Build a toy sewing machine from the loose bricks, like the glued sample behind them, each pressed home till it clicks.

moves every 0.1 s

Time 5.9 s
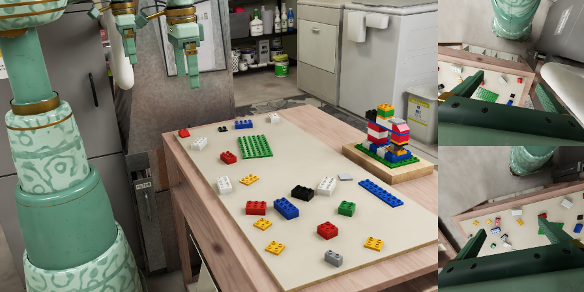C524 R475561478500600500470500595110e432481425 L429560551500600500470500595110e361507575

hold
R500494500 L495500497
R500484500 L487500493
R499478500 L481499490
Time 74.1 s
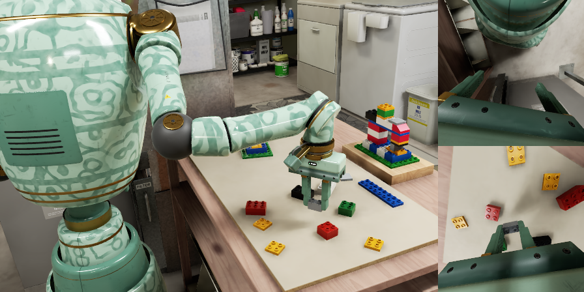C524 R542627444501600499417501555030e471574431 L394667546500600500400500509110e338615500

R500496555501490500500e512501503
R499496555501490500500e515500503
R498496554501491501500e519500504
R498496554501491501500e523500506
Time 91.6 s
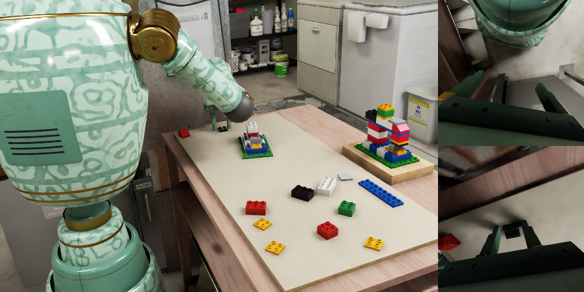C524 R492639595500600501598500522043e505594524 L394667546500600500400500509110e338614501

hold
hold
hold
hold
hold
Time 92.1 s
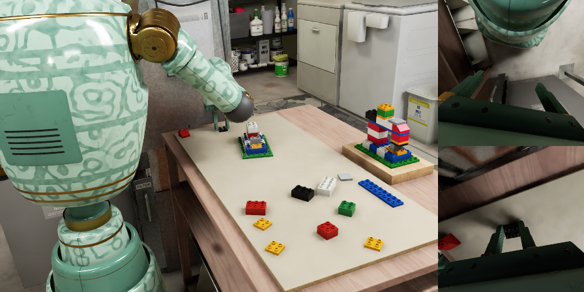C524 R492639595500600501598500522031e505594524 L394667546500600500400500509110e338614501

R500490499500500500490e501499501
R500479497500501500500
R503469492500502500500
R507463485499503500500
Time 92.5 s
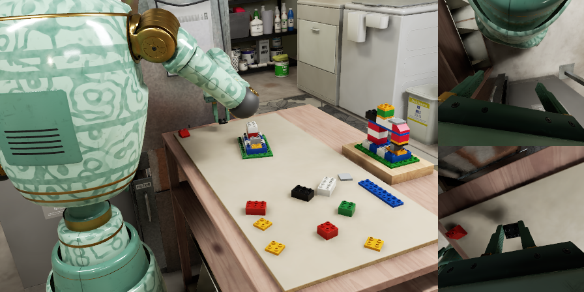C524 R493629592500600501598499520031e509591524 L394667546500600500400500509110e338614501

R511468475499503500500
R515477466499503501500
R517487460499504501500e523483463
R518494458499504500500e518486458
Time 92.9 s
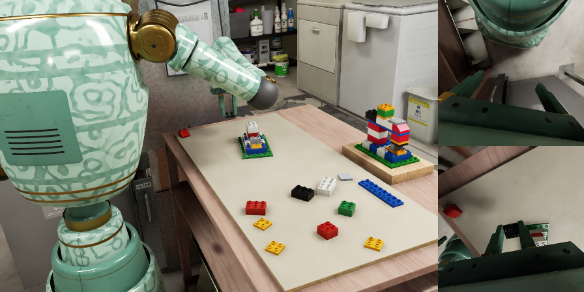C524 R500620577500600501599500514031e521581512 L394667546500600500400500509110e338614501

R519498458499503500500e514486456
R519499457499503500500e510486454
R519500457499503500500e504489453
R518500458499503500500e497495454
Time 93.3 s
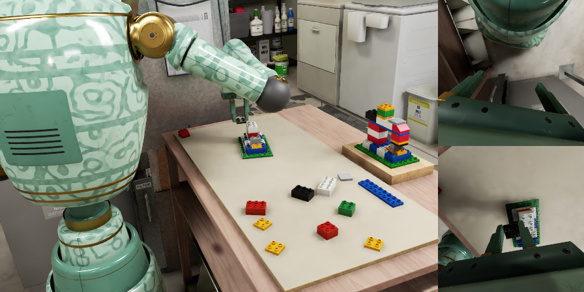C524 R509619559500600501600500510031e526576492 L394667546500600500400500509110e338614501

R518502458499503500500e490502455
R519504459499503500500e483507457
R517509465499503499500
R513513472499503499500
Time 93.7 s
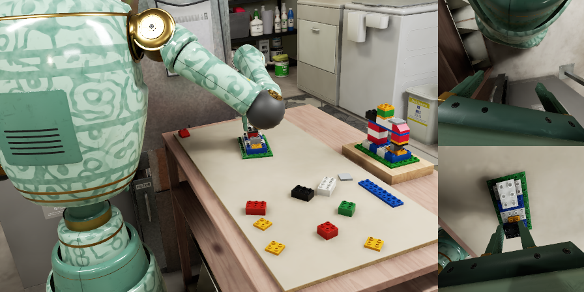C524 R517622543500600500600500505031e519580473 L394667546500600500400500509110e338614501

R507513484
R502510495
R500506499
hold
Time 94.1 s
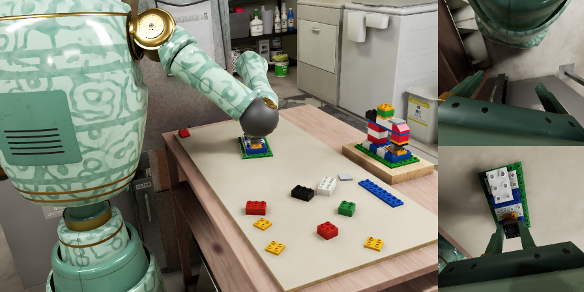C524 R518625541501600500600499504031e515583470 L394667546500600500400500509110e338614501

hold
R501501498
R501501497499501501500
R501501499
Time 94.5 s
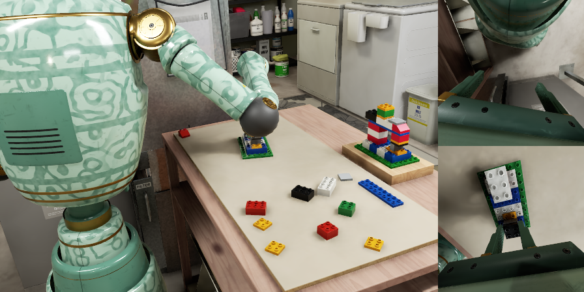C524 R518625540500600499600500504031e515582469 L394667546500600500400500509110e338614501

R500500501
R499500500
R499501499
R499503499
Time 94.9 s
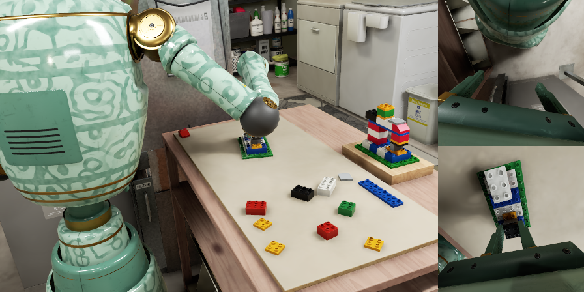C524 R518626540500600499600500504031e515582469 L394667546500600500400500509110e338614501

R500506500
R500507500
R500508500
hold
hold
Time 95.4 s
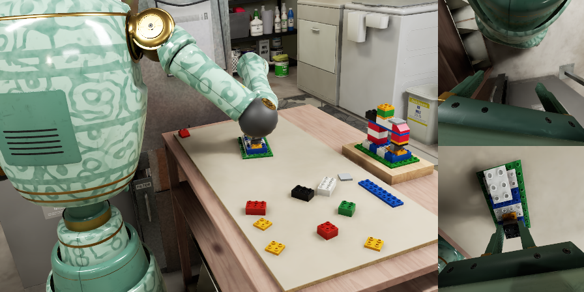C524 R518626540500600500600500504031e515583470 L394667546500600500400500509110e338614501

R500505500
R500503500
R500502500
R500501500500500500510
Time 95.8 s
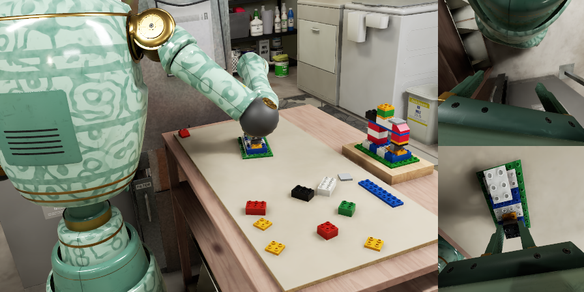C524 R518626540500600499600500504031e515583470 L394667546500600500400500509110e338614501

hold
R500500500
hold
hold
hold
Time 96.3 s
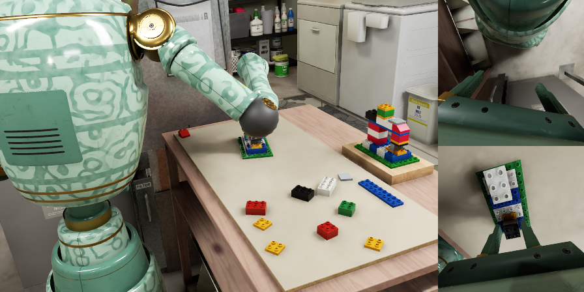C524 R518626540500600499600500504041e515583470 L394667546500600500400500509110e338614501

R500490499e504496500
R501480496500501500500
R505478485500509500500
R511481472500519500500
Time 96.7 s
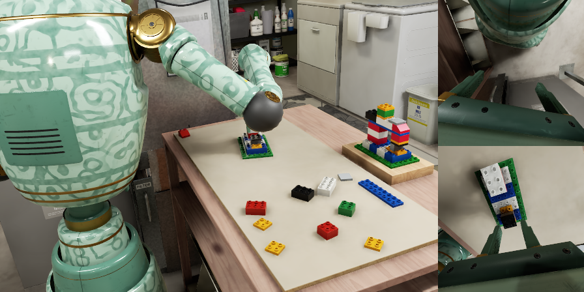C524 R520619536500600500600500494041e517578467 L394667546500600500400500509110e338615500

R515491464500526500500
R515501463500527500500
R510503476500517500500
R503501491499506500500e501488491
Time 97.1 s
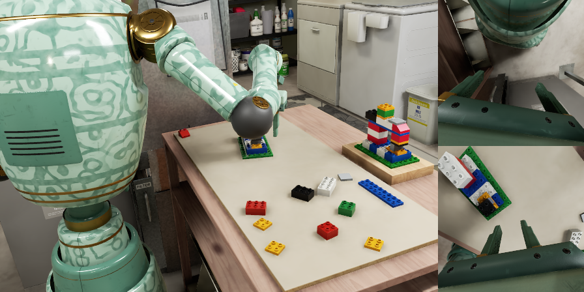C524 R526618523500600500593500464041e510577455 L394667546500600500400500509110e338615500

R501501496499503500503e506483492
R507503482500513500500e492491485
R514505466500524500500e476500476
R514505457500530500500e469502474
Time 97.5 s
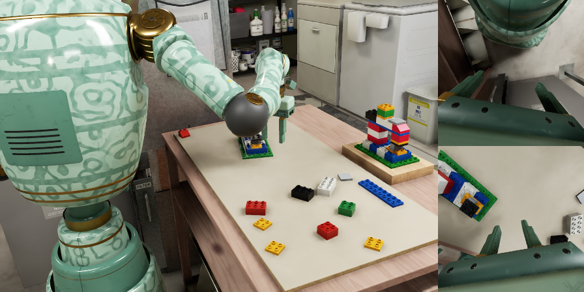C524 R530619513500600500581500441044e507573448 L394667546500600500400500509110e338614501

R511506456500531500500e467502476
R507506456500530500500e466501478
R503506455500530500500e464501480
R498506455500530500500e462501482
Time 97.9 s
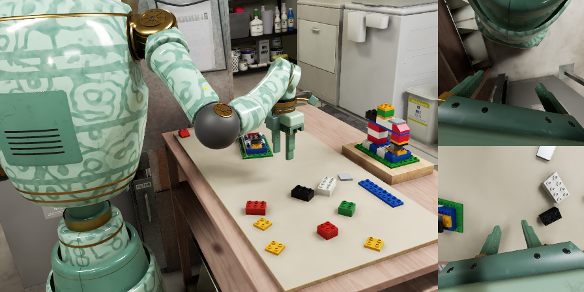C524 R533622493500600501545501411044e491573437 L394667546500600500400500509110e338615501

R494506456500530500500e459506487
R490506456499529500500e456511492
R486506457499529500500e457507494
R482506459500530500500e456500493
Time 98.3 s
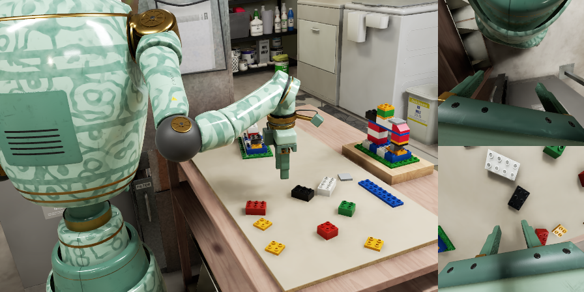C524 R528625474500600501500501400044e472576432 L394667546500600500400500509110e338615500

R479506460500530500500e457497495
R478506461499530500500e460497498
R478505461499530501500e461497500
R478505461500530501500e463498503
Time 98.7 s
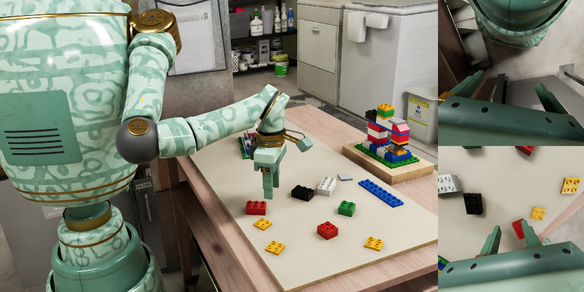C524 R519627456500600501455501411044e453575430 L394667546500600500400500509110e338614501

R478507462500529500500
R481509469499523500500
R486509477499517500500
R493506487500509500500
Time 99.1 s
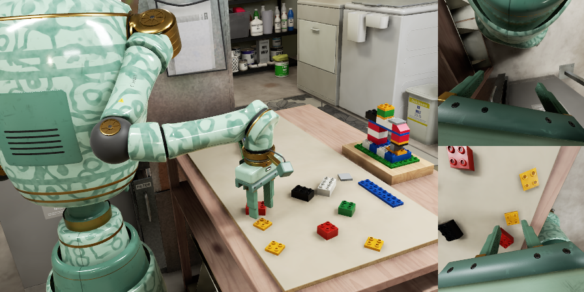C524 R512631443501600500429501430044e440575432 L394667546500600500400500509110e338614501

R498502496500503500500
hold
hold
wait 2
R501500500
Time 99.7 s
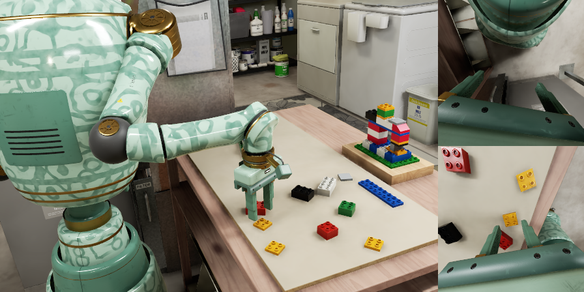C524 R512631443501600500428501431044e440575433 L394667546500600500400500509110e338614501

hold
hold
hold
R500512500e502499499
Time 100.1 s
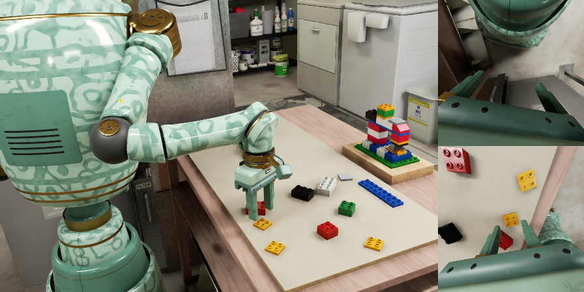C524 R512632443501600500428501431044e440575433 L394667546500600500400500509110e338614501

R500522500e502504502
R500517500499500500500e501504502
R500508500e501499499
hold
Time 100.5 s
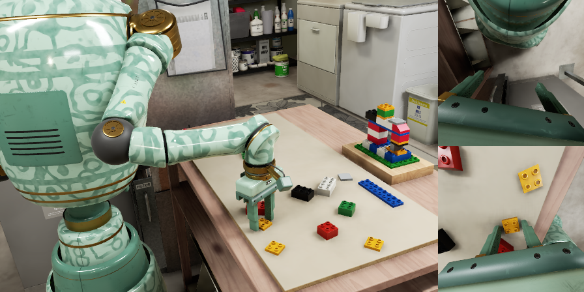C524 R512638443501600499428500431044e441576433 L394667546500600500400500509110e338615500

hold
hold
R500500500500500500479
hold
hold
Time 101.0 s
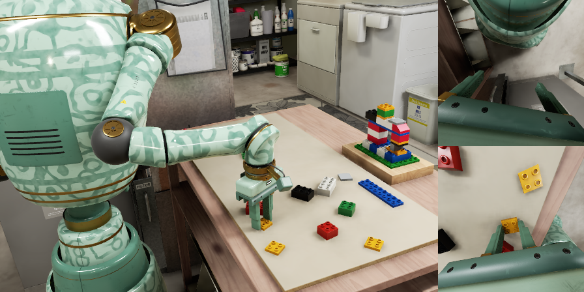C524 R512638443501600499428500431031e441575433 L394667546500600500400500509110e338615500

hold
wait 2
R500490500500502500490
R500479501500504500500
R503469507501506500500e505487492
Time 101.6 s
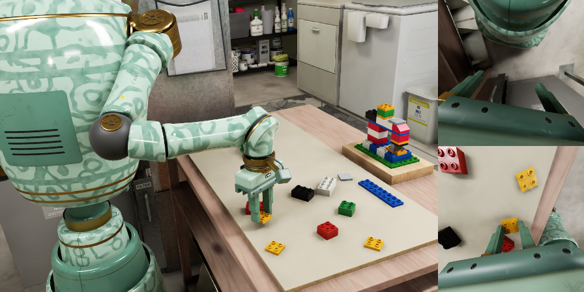C524 R512632443501600499425500434031e441572431 L394667546500600500400500509110e338615500

R508465514501507501500e510497495
R516475527500508501500e524509499
R523488540500509500500e536514501
R526494546500509500500e544507498
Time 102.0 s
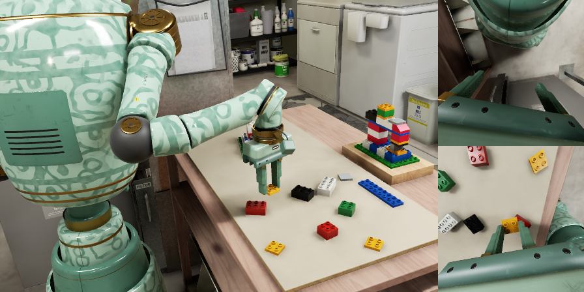C524 R520623457501600499417500444031e450574430 L394667546500600500400500509110e338614501

R526495546500509500500e548500497
R524496546500509500500e551497500
R522496547500509500500e551499505
R519496549501509500500e548506513
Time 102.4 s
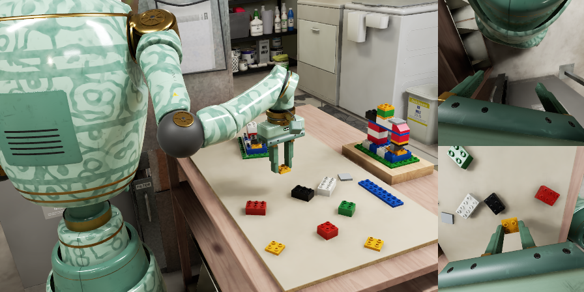C524 R530621479500600499410500456031e473574431 L394667546500600500400500509110e338614501

R515496550501510500500e546507517
R509495551500510500500e547499517
R504495552500509500500e546493517
R497496551501509500500e543492520
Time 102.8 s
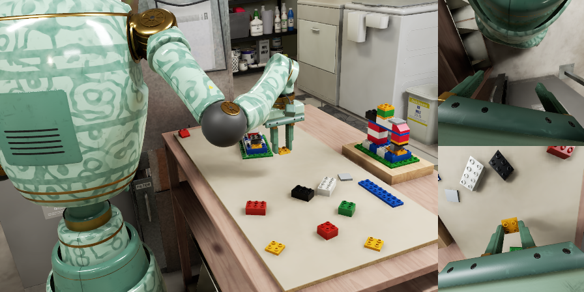C524 R533620502500600499405500469031e495573439 L394667546500600500400500509110e338614501

R490496551501509500500e540492522
R485496550501509500500e539491526
R482496549501509500500e539489531
R480496549501509500500e538489535
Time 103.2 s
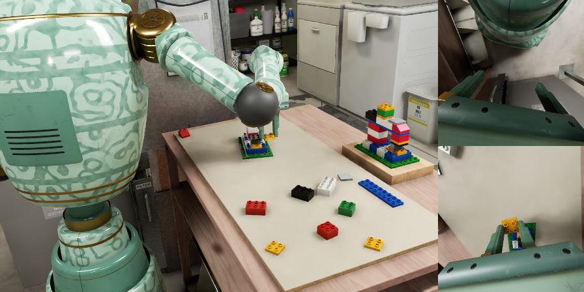C524 R525618524501600499402501483031e513569451 L394667546500600500400500509110e338615501

R480498547500509500500e536489539
R484506537501509501500
R489513526501508501500
R494512513
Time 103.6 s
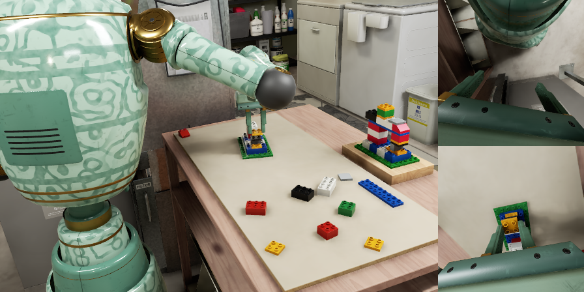C524 R519622539501600498400501494031e524565467 L394667546500600500400500509110e338614501

R498509504
R500505500
hold
R500501500
hold
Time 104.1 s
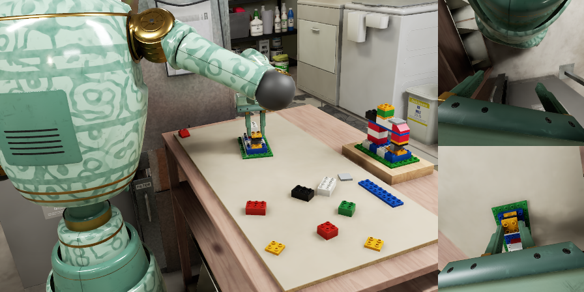C524 R519623539500600499400500495031e524566468 L394667546500600500400500509110e338614501

hold
R499501499501500500500
R498501498502500500500
R499501499502500500500
R501501500
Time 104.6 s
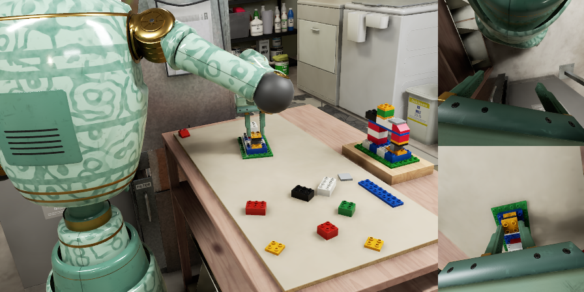C524 R518624539501600501400501495031e523567466 L394667546500600500400500509110e338614501

hold
R499501501
R499505501
R500508500
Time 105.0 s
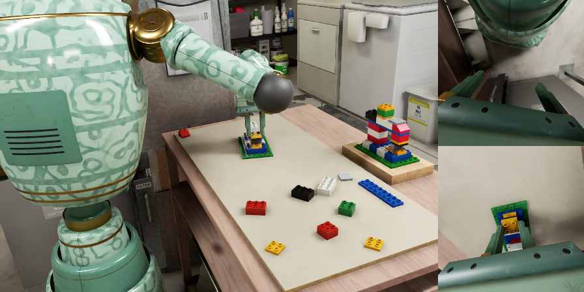C524 R518624539501600501400501495031e523568466 L394667546500600500400500509110e338614501

R500510500
R500512500
hold
hold
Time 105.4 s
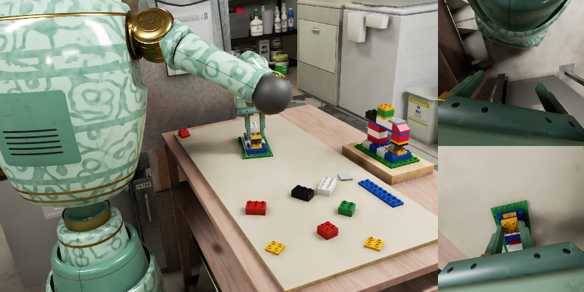C524 R518625539501600502400501495031e523568466 L394667546500600500400500509110e338614501

hold
R500507500
R500503500
R500502500
R500501500500500501510
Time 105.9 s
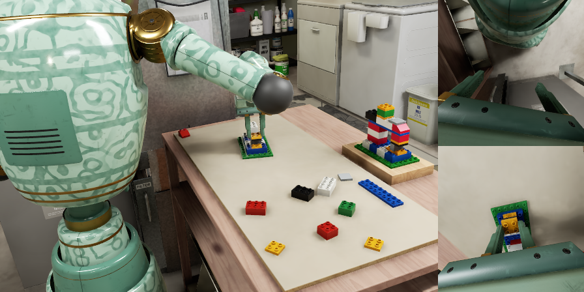C524 R518625539501600501400501495031e523568466 L394667546500600500400500509110e338614501

hold
hold
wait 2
R500499500
hold
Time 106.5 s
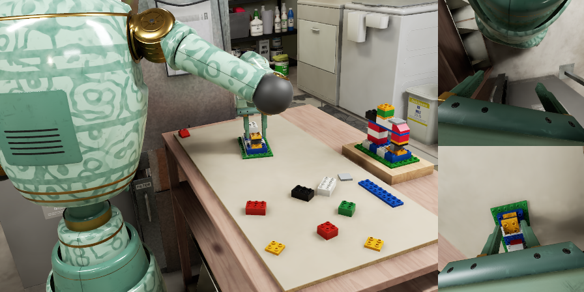C524 R518625539500600501400500495041e523568466 L394667546500600500400500509110e338614501

hold
hold
hold
R499500500
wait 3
R499490499500499500500
R500479498500498500500
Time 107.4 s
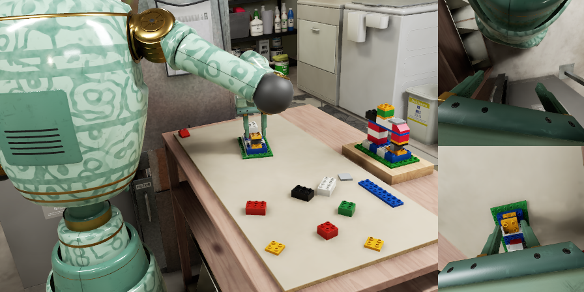C524 R518623539500600501400500494041e523567466 L394667546500600500400500509110e338614501

R505471493500497500500
R512469485500496500500
R521482473499495500500e485503477
R529498463499495500503
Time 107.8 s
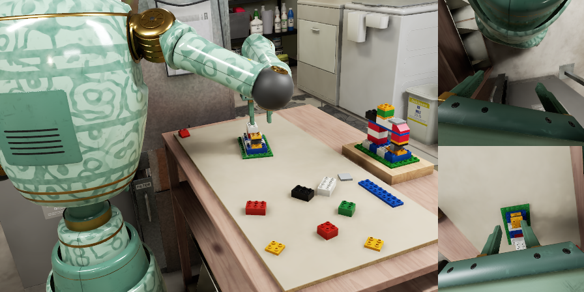C524 R524612532500600501401500488041e521564460 L394667546500600500400500509110e338614501

R531506458499495500500
R529509456499495500500
R524509453500495499500e466517477
R519509450500495499500e464518480
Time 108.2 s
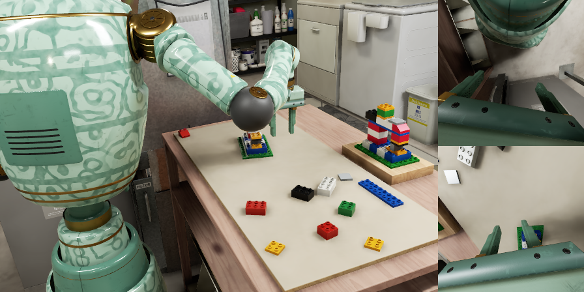C524 R537615513500600501402500481044e507571448 L394667546500600500400500509110e338615501

R515510448499495500500e464516482
R511510448499495500500e465513485
R508510447499495499500e465512487
R506510447499495499500e467513491
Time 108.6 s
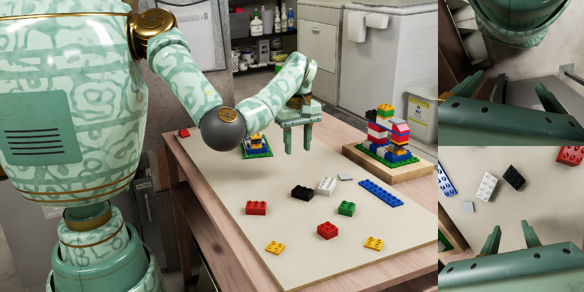C524 R543619490500600501404500473044e492577440 L394667546500600500400500509110e338614501

R504510447499495500500e470512494
R503509447499495500500e473511497
R502509446499495500500e475511499
R501510446499495500500e479510501
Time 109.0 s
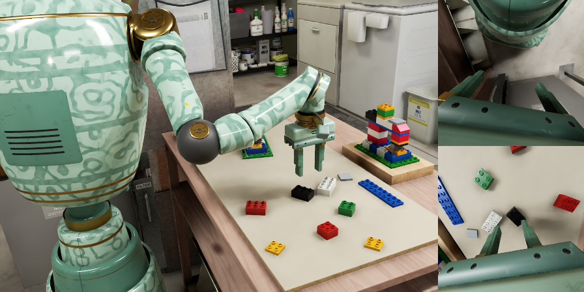C524 R545622467500600500406500466044e480582438 L394667546500600500400500509110e338614501

R501510446499495500500e483509502
R501510446499495499500e488508503
R501510447499495499500e493507503
R500510449499495500500e498505503
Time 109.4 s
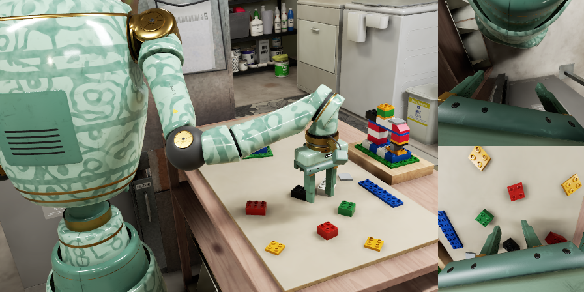C524 R546626443501600500409501458044e475585439 L394667546500600500400500509110e338615501

R500512459499496500500
R500512471499496500500
R500508485499497500500
hold
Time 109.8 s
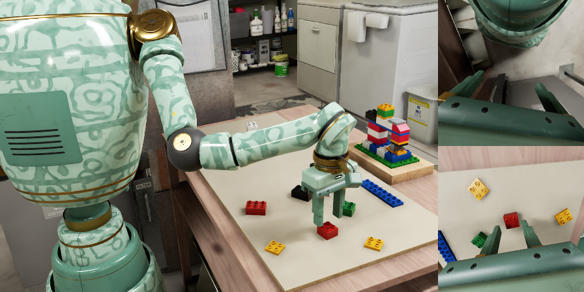C524 R547630430500600500412500453044e476586440 L394667546500600500400500509110e338615500

hold
hold
hold
R498511500
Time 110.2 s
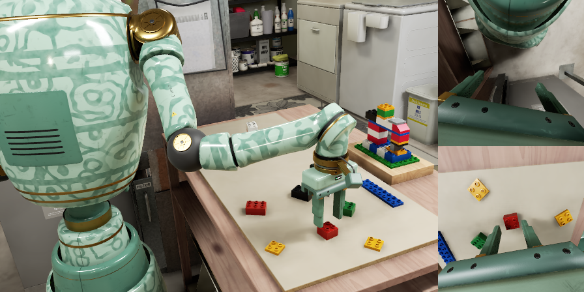C524 R546631430500600499412500453044e476587440 L394667546500600500400500509110e338615500

R497520501
R498516501
R500507500
R500502500
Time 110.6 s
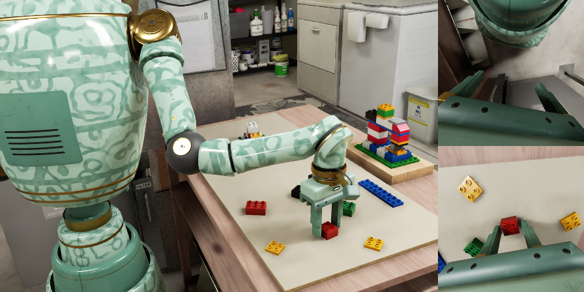C524 R546637430500600499412500453044e475589443 L394667546500600500400500509110e338615500

R500500500
hold
R500500500500500500479
hold
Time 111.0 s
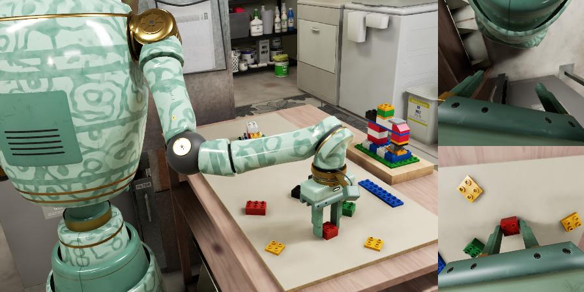C524 R546637430500600499412500453031e475590443 L394667546500600500400500509110e338615500

hold
hold
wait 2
R500492505500501500490e500500501
R499485512500502500500e499499499
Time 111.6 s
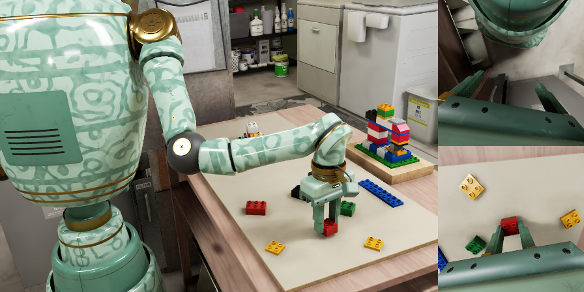C524 R546635432500600499411500454030e475590443 L394667546500600500400500509110e338614501

R499485526500504500500e498499498
R499488540501505501500e498499499
R498490549501506501500e501499499
R498491552501506500500e503498499
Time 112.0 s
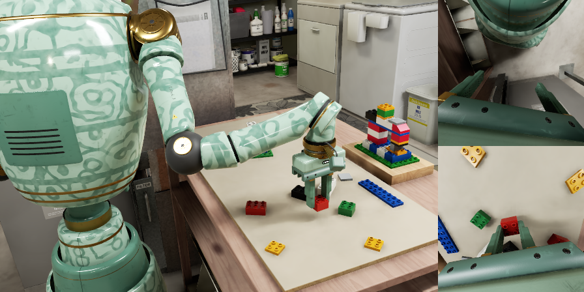C524 R545630450501600499408500461030e474589442 L394667546500600500400500509110e338615501

R498491554501505500500e508496498
R498491555501505501500e513494498
R498491555501506501500e518493499
R497490555501506500500e523491501
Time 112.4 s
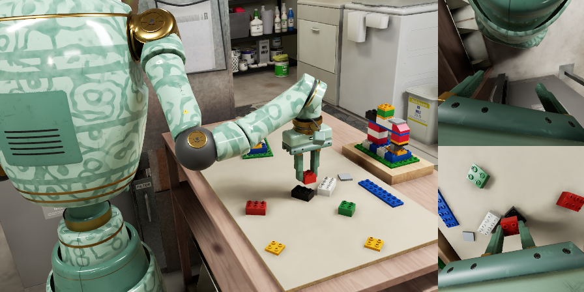C524 R543626474501600499405501469030e479587442 L394667546500600500400500509110e338615501

R496491554501506500500e526490502
R495491554501506501500e530490505
R493490555501506501500e533489508
R491490554501505500500e535487511
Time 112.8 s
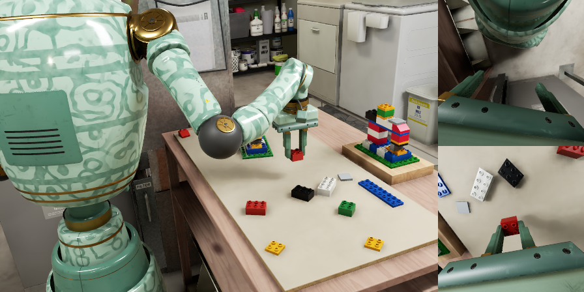C524 R540622498501600500402501478030e492582444 L394667546500600500400500509110e338614501

R488491553501505500500e535487514
R485491552501506500500e536487518
R480490550500506500500e536486520
R475490549500506501500e536485523
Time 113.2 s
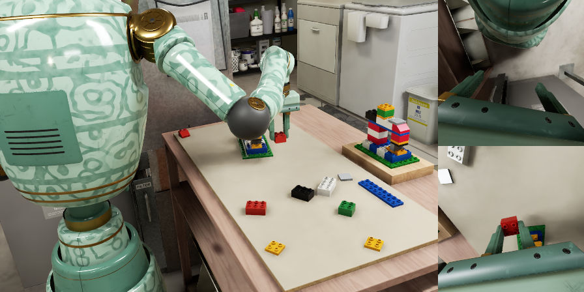C524 R532618521501600499401501487030e508576452 L394667546500600500400500509110e338614501

R471491547501506501500e534485527
R469493543501506500500e531485529
R474502533501505500500
R482510523501504501500
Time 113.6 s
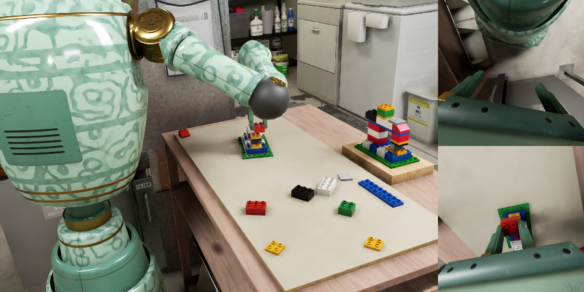C524 R520618537501600500400501495030e521570464 L394667546500600500400500509110e338614501

R491511512
R497509504
hold
R500501500
